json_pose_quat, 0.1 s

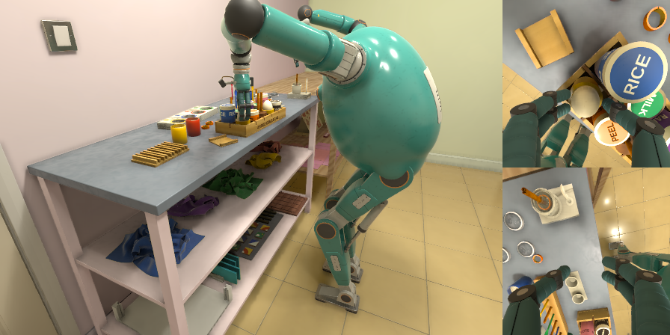R 372 -363 1043, 0 -1 -100, -99 17 0, 46, tips 0 -32 146, 12 31 147, -12 31 147. L 400 246 914, 2 0 -100, 65 -76 1, 45, tips 0 32 146, 12 -30 146, -12 -31 146. Base. Camera -116 1144 1167, 43 -80 -41, -89 -46 -3
{"right": {"position": [0.372, -0.363, 1.043], "rotation": [0.005, 0.645, -0.764, 0.002], "gripper": 0.046, "thumb": [0.000, -0.032, 0.146], "index": [0.012, 0.031, 0.147], "middle": [-0.012, 0.031, 0.147]}, "left": {"position": [0.400, 0.246, 0.914], "rotation": [0.002, 0.937, 0.349, 0.008], "gripper": 0.045, "thumb": [0.000, 0.032, 0.146], "index": [0.012, -0.030, 0.146], "middle": [-0.012, -0.031, 0.146]}, "base": [0.000, 0.000, 0.000]}

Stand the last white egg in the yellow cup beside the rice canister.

{"left": {"position": [0.400, 0.248, 0.936], "rotation": [0.003, 0.937, 0.349, 0.009], "gripper": 0.046, "index": [0.012, -0.031, 0.146]}}
